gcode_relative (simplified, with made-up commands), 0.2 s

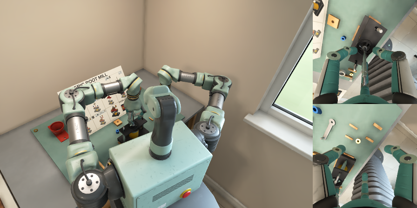R 454 -302 161, 0 0 -100, -96 -27 0, 102, tips 0 -59 147, 51 30 147, -51 30 146. L 440 -106 174, 0 -1 -100, -26 -97 1, 43, tips 0 30 147, 25 -15 147, -25 -14 147. Base. Camera -275 223 986, 62 -41 -67, -50 -86 6

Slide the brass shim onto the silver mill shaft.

T1 G91 G1 X0.0 Y0.0 Z0.0 A0.0 B0.0 C0.0 S102.4
T2 G91 G1 X0.0 Y0.0 Z0.0 A0.0 B0.0 C0.0 S45.2
